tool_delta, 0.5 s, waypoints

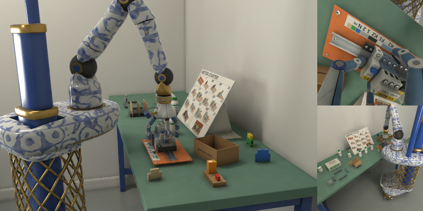R 15 454 1303, 0 100 -1, -20 1 98, 85, tips 0 -21 145, 57 33 146, -57 33 146. Base. Camera 516, -1 24 97, 100 2 0

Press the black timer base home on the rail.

R500502508499500500507t500489508i500500500m500500500 B500500500
